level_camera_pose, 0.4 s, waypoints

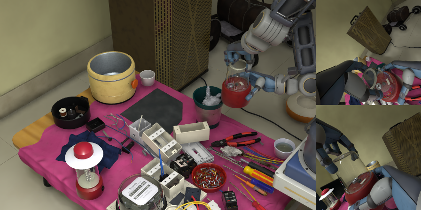R 224 828 1083, -86 14 -49, -50 -6 86, 81, tips 12 -11 103, 17 85 105, 3 84 106, -11 84 103. L 219 747 1074, 0 100 0, 55 0 -83, 56, tips 13 -7 105, 20 -76 106, 5 -76 105, -8 -37 47. Camera 1300, -2 63 77, 100 2 0
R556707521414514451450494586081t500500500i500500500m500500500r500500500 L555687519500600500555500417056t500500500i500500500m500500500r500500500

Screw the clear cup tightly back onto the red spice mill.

R556707521414514451450495586068t500528502i500475502m501488500r500492501 L555687519500600500491500400041t501465491i499516500m500521496
